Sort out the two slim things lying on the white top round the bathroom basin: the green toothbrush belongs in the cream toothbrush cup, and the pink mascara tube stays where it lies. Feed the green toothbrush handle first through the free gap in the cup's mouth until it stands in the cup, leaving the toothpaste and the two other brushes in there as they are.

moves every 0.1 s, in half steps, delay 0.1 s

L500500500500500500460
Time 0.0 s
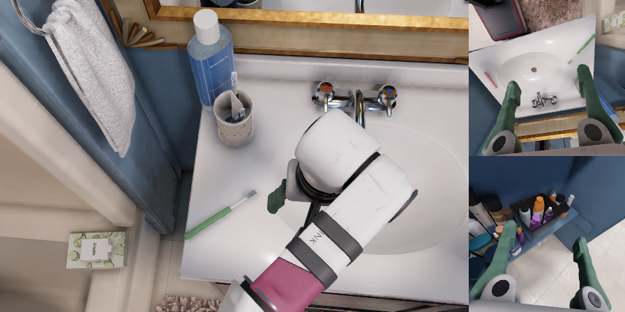C568 R756687290570547554559506419100e729670201 L521664295500600500400500509100e493615239

L494504510504506502460
L482510527509516504460
L466522546515530511500
L451534562519540517460
L439546570521544522460
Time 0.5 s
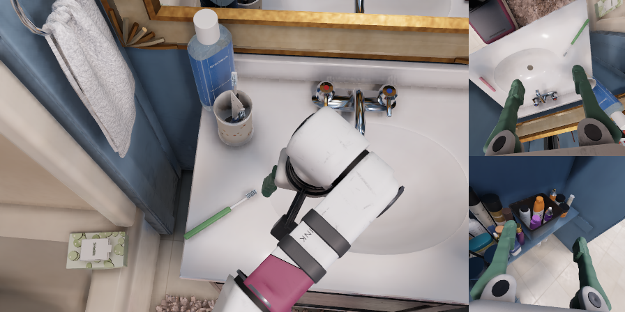C568 R756687289569547554559506419100e729670201 L515668302496600509403494525081e491621241

L433556570521544524460
L433566559515538526460
L436574550511532526461
L443586539505528524500
L449596529499524523500
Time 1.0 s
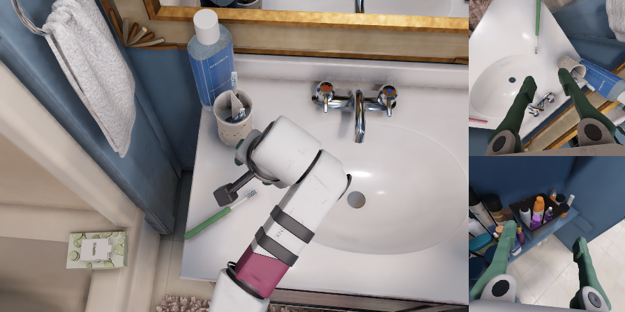C568 R756687290569547554559506419100e729670201 L498685318482595526422471555037e491650247

L460602518492520525500
L472606510486518524500
L484604502478516523500
L494600498469514522500
L505588493464512520500
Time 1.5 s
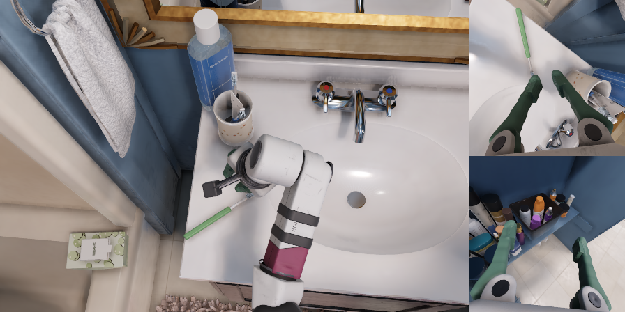C568 R755687290569547554559506419100e729670201 L490716322466593514441467574020e512685256

L510572491459510516500
L512552492459506511500
L509536493461500506500
L509524495464496503500
L509514495471496501500
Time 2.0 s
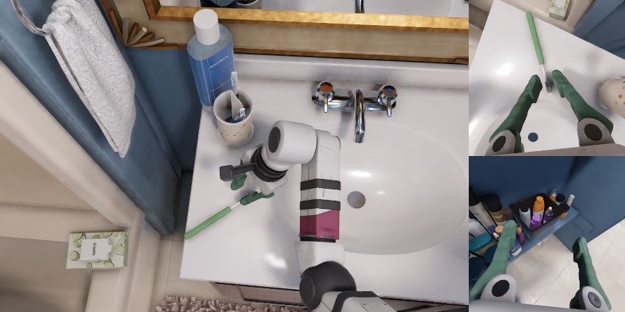C568 R756687290569547554559506419100e729670201 L492729320459590484446490584020e527689268

L506506496483498499500
L503500497494498500500
hold
L498500499500500500500
hold
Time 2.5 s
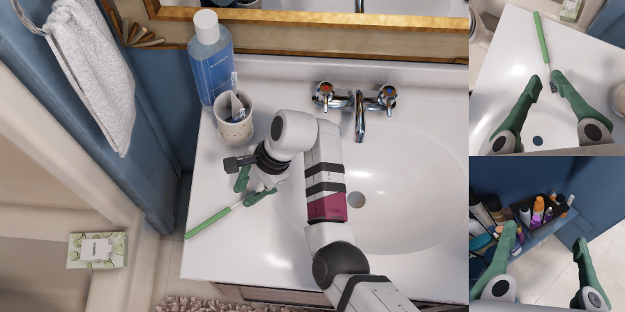C568 R756687289569547554559506419100e729670201 L493731319460588473445500583020e533686275

hold
hold
hold
L489502495
L478508491
L478524491
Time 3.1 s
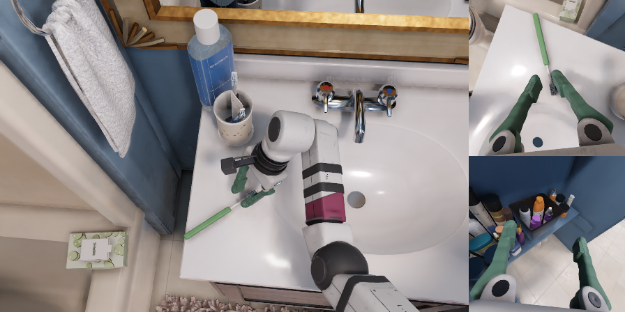C568 R756687290569547554559506419100e729670201 L491731318460588473445500583020e531686275

L483536493
L491534496
L498528499
L502520501
L500512500
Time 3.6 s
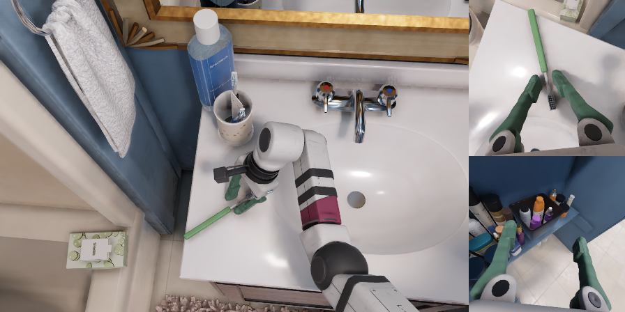C568 R756687290569547554559506419100e729670201 L488740317460588473445500583020e533686275

L500506500
L500508500
hold
hold
L500508500500498500480
hold
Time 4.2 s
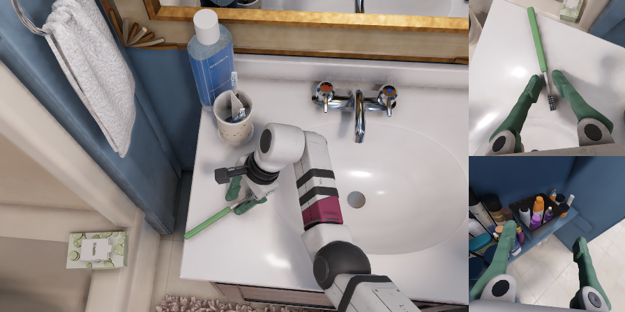C568 R756687289569547554559506419100e729670201 L488740317459587473445500583020e533686276

hold
hold
hold
L496506505
hold
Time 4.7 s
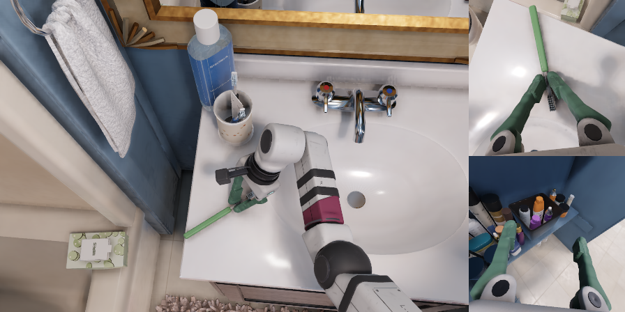C568 R756687289569547554559506419100e729670201 L489740317460587473444500583005e533686276

hold
hold
hold
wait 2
L497480503506498496500
L498452506514494493500
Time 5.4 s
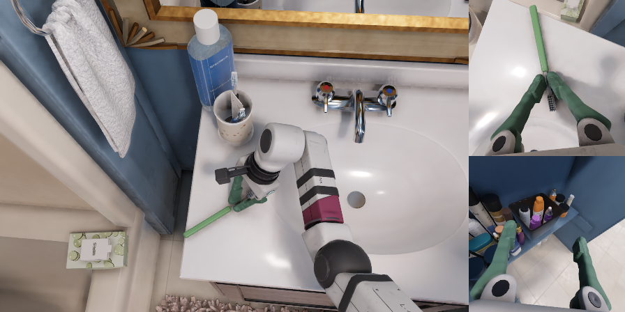C568 R756687289569547554559506419100e729670200 L489740317460587473444500583004e533686276

L498428510522490488500
L498414514528486484500
L498414521534484481500
L496424524534482480500
L496432526534482480500
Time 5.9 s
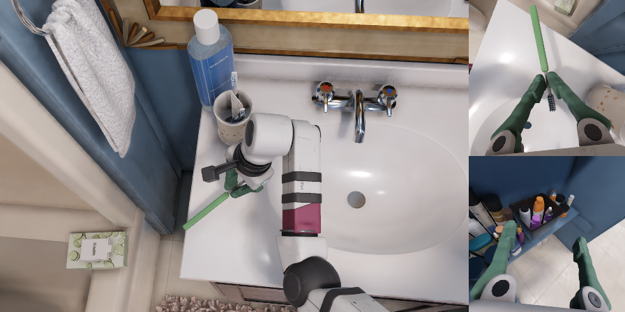C568 R756687289570547554559506419100e729670201 L488721321472596491435489576004e519683268

L496436526534484480500
L495440528535484478500
L495442528535484478500
L496444531535484478500
L496448531533484477500
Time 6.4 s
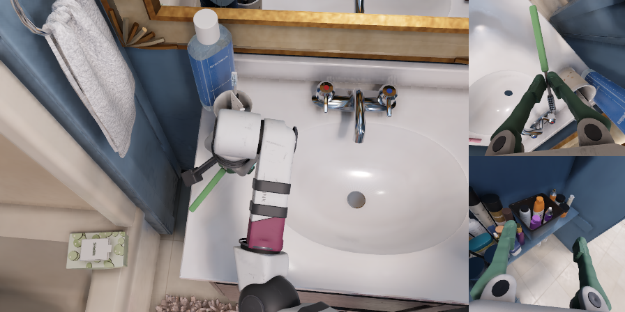C568 R756687290570547554559506419100e729670201 L487703329492597522420481557004e501667258

L495448533533484477500
L493450532533484477500
L493452532533484477500
L493452534534484475500
L492452536532486474500
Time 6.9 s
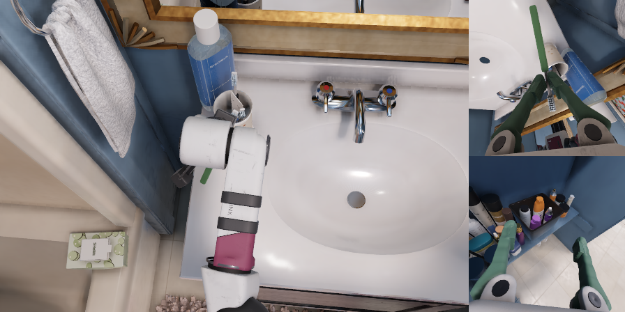C568 R756687290570547554559506419100e729670201 L485691337506588548410484540004e494657251

L492454536532486474500
L491454537532486474500
L491456537530488474500
L493464534525490476500
L493474527518492482500
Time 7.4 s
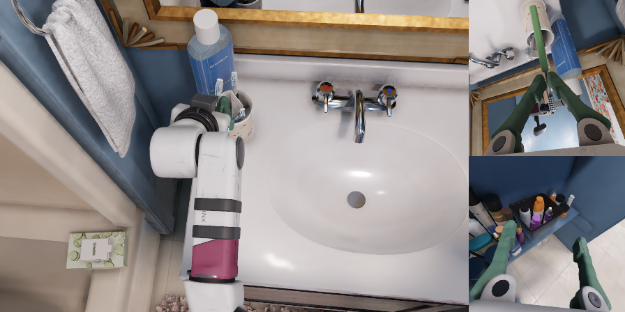C568 R756687290569547554559506419100e729670201 L483677348519564574403501524004e492651249

L496484516511496489500
hold
L500500500502500501500
hold
hold
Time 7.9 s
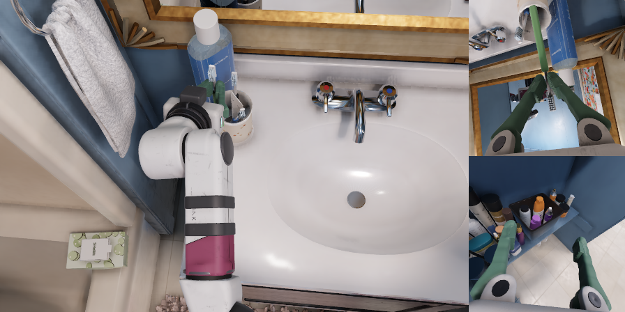C568 R756687290570547554559506419100e729670201 L482674351521557579403506522004e492651249

hold
L500494504505498493500
L497488514509496489500
L491478533510496487500
L488474551508496486500
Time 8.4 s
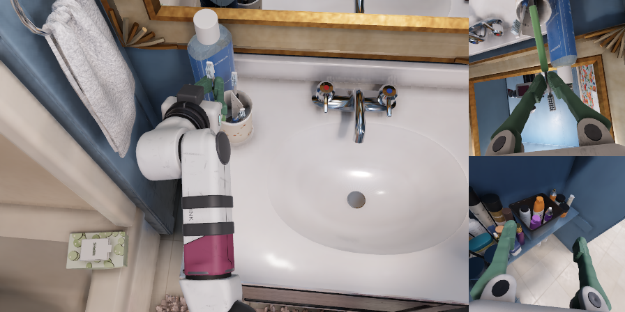C568 R756687289569547554559506419100e729670201 L482672354523553582403510520004e492651250

L488502549504496491500
L492536536502498496500
L497554518
L498558504
L499562497
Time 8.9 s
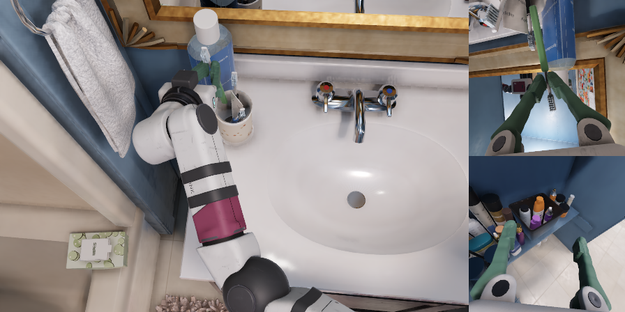C568 R756687290569547554559506419100e729670200 L480679363525549584403516519004e500656264

L501562498498500499500
L502562501
L504560502
L504560500
L503556499
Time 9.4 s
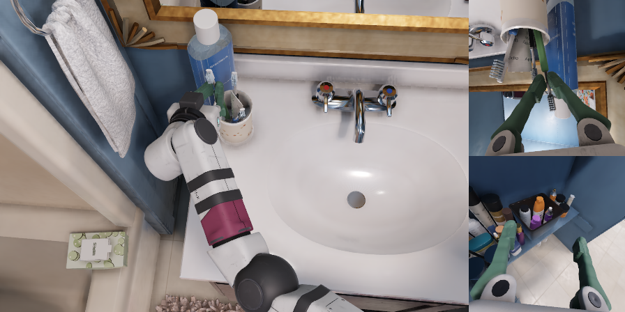C568 R756687290569547554559506419100e729670201 L481696363525549583403516519004e503662266

L501546498
L502536501
L502524501
L500516500
L500508500
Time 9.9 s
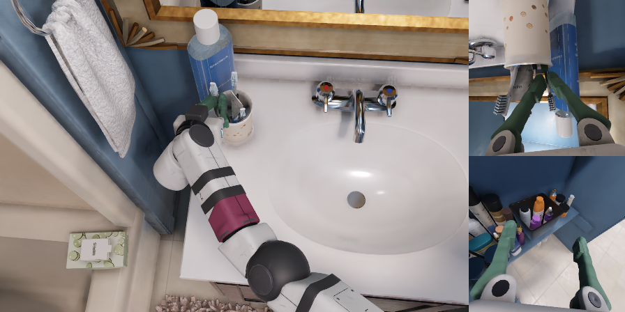C568 R756687290569547554559506419100e729670201 L481706363525549583403516519004e507663271

hold
hold
hold
L498500499500500500511
hold
hold
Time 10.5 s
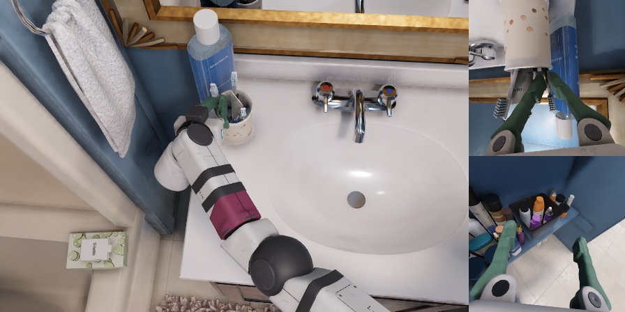C568 R756687290570547554559506419100e729670201 L481707363525549583403516519004e509662273

hold
hold
hold
hold
hold
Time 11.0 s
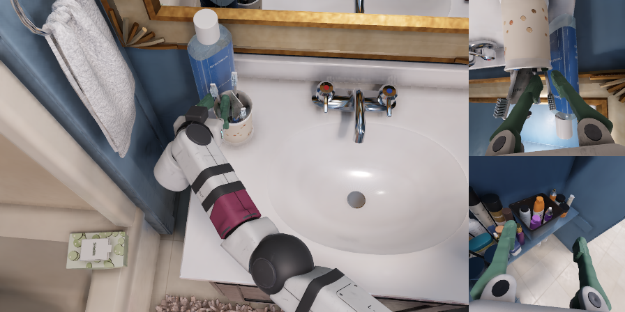C568 R756687290570547554559506419100e729670201 L481707363525549583403516519017e509662273

L497498492
L491498479
L483498458
L478496439
L478490428502500501538
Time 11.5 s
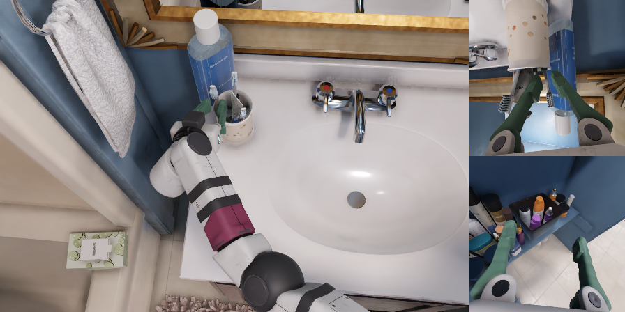C568 R756687290569547554559506419100e729670201 L478706357525550583403516519017e501666260

L483480426
L491474438
L496474457
L498482478
hold
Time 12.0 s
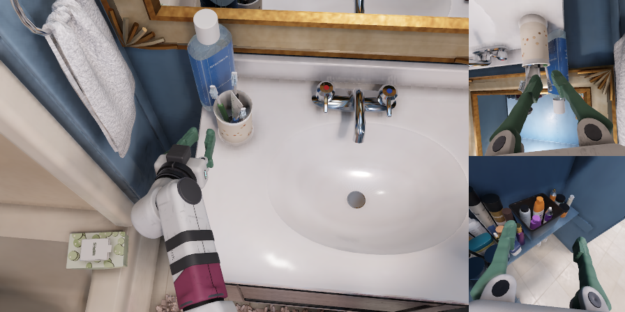C568 R756687289570547554559506419100e729670201 L474701341524549584403515519024e492660242

R499500502
hold
hold
hold
hold
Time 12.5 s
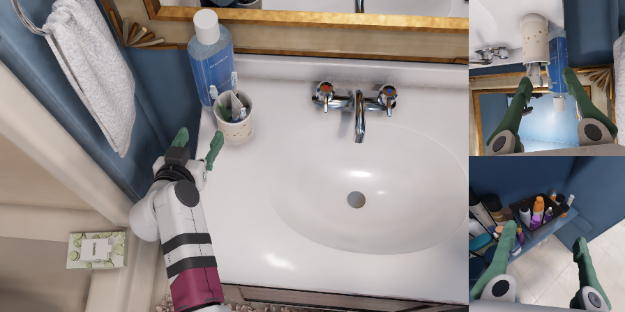C568 R756687290570547554559506419100e729670201 L474701340524549584403516519055e492660242

R500500500
hold
hold
hold
hold
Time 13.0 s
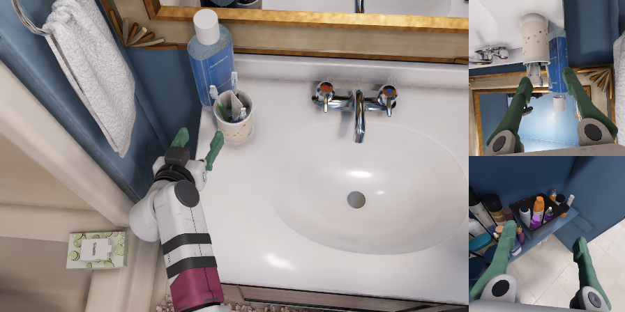C568 R756687289570547554559506419100e729670200 L474701340524549584403516519055e492660242

hold
hold
hold
hold
hold
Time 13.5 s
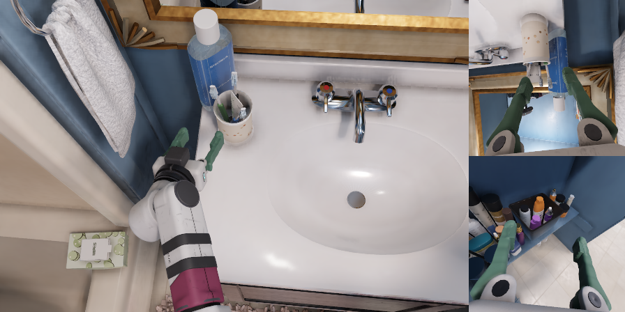C568 R756687289570547554559506419100e729670200 L474701340524549584403516519055e492660242

done
